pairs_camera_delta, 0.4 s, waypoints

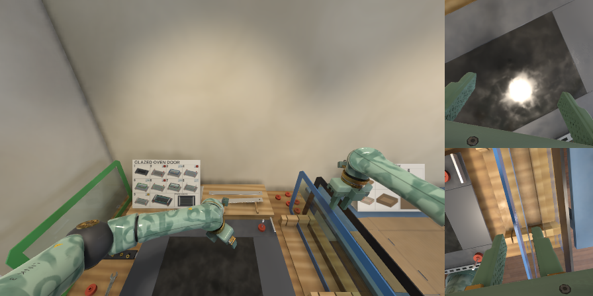R 439 219 562, 0 87 50, 100 0 0, 32. L 1 354 596, 19 72 67, 78 31 -55, 100. Base. Head 0 30. Camera 848, 0 -87 -50

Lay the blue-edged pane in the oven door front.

R: position x=+4 y=+74 z=+43 rotation rx=+0.5 ry=-0.3 rz=-0.2 | L: position x=+0 y=+0 z=+0 | base forward=+0 left=+0 turn_left=+0.0
